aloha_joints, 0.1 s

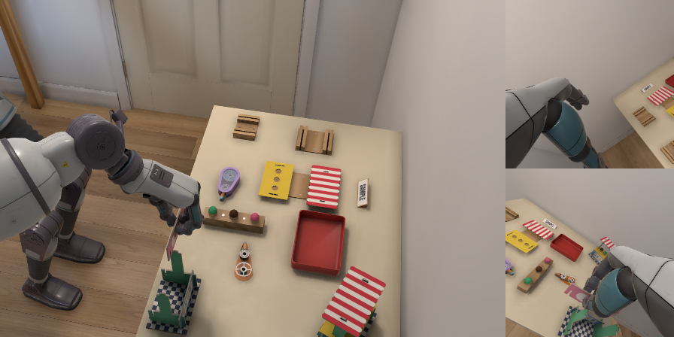R joints 99 73 -70 126 59 -70 51, 655 -307 998, 0 0 -100, 100 8 0, 0, tips 22 47 153, 30 67 155, 6 67 155. L joints 101 53 -32 109 64 -108 37, 706 332 1264, 0 0 -100, -100 0 0, 119, tips 22 14 152, 30 -130 154, 6 -130 154. Torso joints 431. Base. Camera 940 -886 1885, -15 64 -76, 97 25 2
[1.763, 0.921, -0.565, 1.905, 1.125, -1.881, 0.639, 1.00, 0.022, 0.014, 0.152, 0.030, -0.130, 0.154, 0.006, -0.130, 0.154, 1.724, 1.279, -1.222, 2.194, 1.026, -1.214, 0.887, 0.00, 0.022, 0.047, 0.153, 0.030, 0.067, 0.155, 0.006, 0.067, 0.155, 0.431, 0.000, 0.000, 0.000]

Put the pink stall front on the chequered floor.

[1.763, 0.920, -0.566, 1.904, 1.124, -1.881, 0.638, 1.00, 0.022, 0.014, 0.152, 0.030, -0.130, 0.154, 0.006, -0.130, 0.154, 1.694, 1.388, -1.204, 2.195, 1.081, -1.143, 0.804, 0.00, 0.022, 0.052, 0.152, 0.030, 0.064, 0.153, 0.006, 0.065, 0.153, 0.431, 0.000, 0.000, 0.000]
